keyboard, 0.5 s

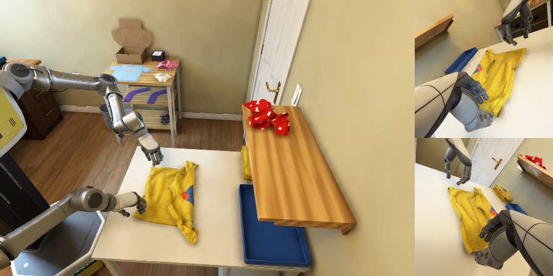R -283 849 498, 5 100 2, 82 -5 57, 32, tips 15 27 134, 25 75 136, 6 75 136, -11 75 131. L -257 850 785, 4 100 -3, -77 5 64, 32, tips 15 -27 134, 25 -74 135, 7 -75 136, -11 -75 131. Base. Camera 1697, 2 65 76, 100 -4 0

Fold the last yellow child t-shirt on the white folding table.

R> a4 f4 w2 q1 j1 L> a3 f3 s2 e1
